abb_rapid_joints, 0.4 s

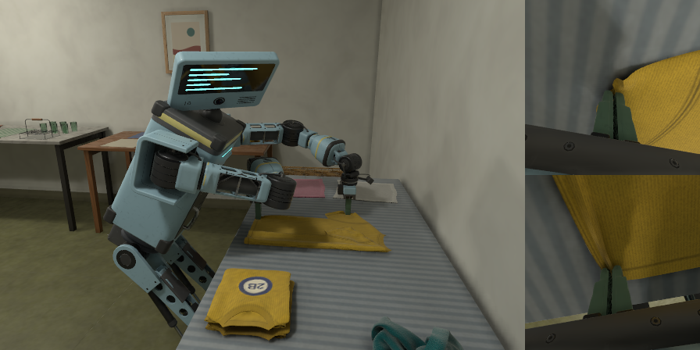R joints 103 -14 -96 102 73 -92 117, 258 145 794, 1 0 -100, 0 -100 0, 2. L joints 120 32 -107 72 -85 73 -140, 618 240 794, 1 0 -100, 0 -100 0, 2. Torso joints 366. Base. Camera 497 -1236 1388, -15 95 -29, 99 15 -1
T_ROB_R: MoveAbsJ [103.4,-14.2,-96.3,102.4,73.5,-91.6,117.4], vmax, fine, tool0;
T_ROB_R: g_MoveTo 2.2;
T_ROB_L: MoveAbsJ [119.9,31.8,-107.4,72.0,-85.1,73.2,-140.5], vmax, fine, tool0;
T_ROB_L: g_MoveTo 2.0;
Set_torso [365.8];
Set_base [0.0,0.0,0.0];

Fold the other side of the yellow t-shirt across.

T_ROB_R: MoveAbsJ [103.7,-13.1,-95.6,104.3,73.4,-91.6,117.5], vmax, fine, tool0;
T_ROB_R: g_MoveTo 0.7;
T_ROB_L: MoveAbsJ [121.9,31.6,-106.9,73.3,-84.8,75.5,-139.2], vmax, fine, tool0;
T_ROB_L: g_MoveTo 0.6;
Set_base [0.0,-0.1,0.0];
